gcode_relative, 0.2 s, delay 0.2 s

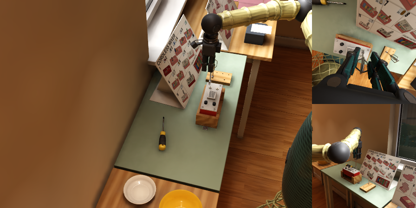R 636 -349 249, -1 0 -100, 15 -99 0, 31. Base. Camera 286 888 1393, 31 -60 -74, -91 -42 -4

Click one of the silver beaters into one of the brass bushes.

G91 G1 X0.4 Y0.0 Z-0.3 A0.0 B0.0 C0.0 S19.0
